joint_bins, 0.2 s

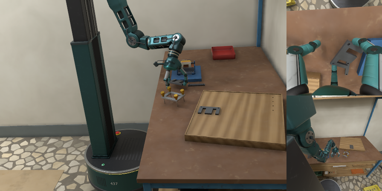R joints 15 14 83 -40 -105 -84, 414 -164 42, 0 0 -100, 50 87 0, 98, tips 0 -50 152, 53 31 152, -52 30 152. Torso joints 721. Base. Camera 622 -1857 774, -20 88 -42, 98 18 -10

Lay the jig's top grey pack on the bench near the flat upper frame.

142 130 118 131 127 143 144 128 128 128 128 128 128 128 128 128 128 128 128 128
